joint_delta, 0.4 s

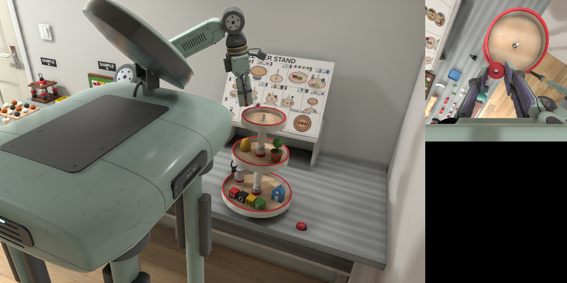R joints -58 122 47 101 45 107 -8, 560 -84 399, 9 -17 -98, -86 -51 2, 33. Torso joints 619. Base. Camera -427 -422 816, 79 36 -49, 42 -91 1

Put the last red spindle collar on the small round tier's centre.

R623516519494521504399496 B500500500
